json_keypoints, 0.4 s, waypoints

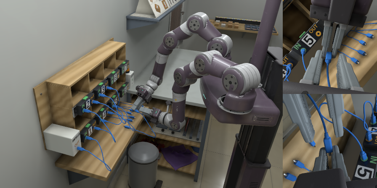R 475 -197 115, 51 63 -58, 38 44 82, 12. L 424 -168 123, 84 -54 -8, -37 -45 -82, 30. Base. Camera 373 1042 902, 5 -87 -48, -100 -7 3
{"right": {"points": [413.4, -272.7, 184.4, 469.1, -203.6, 102.1, 481.0, -189.6, 128.1]}, "left": {"points": [323.7, -103.4, 132.9, 415.0, -179.3, 102.5, 433.4, -157.1, 143.1]}, "base": [0.0, 0.0, 0.000]}

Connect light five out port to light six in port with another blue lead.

{"right": {"points": [413.3, -272.6, 183.8, 471.3, -201.2, 106.1, 479.0, -192.5, 122.4]}, "left": {"points": [351.8, -105.6, 122.9, 444.7, -179.7, 95.9, 460.2, -160.8, 129.7]}, "base": [-0.1, -0.7, 0.000]}
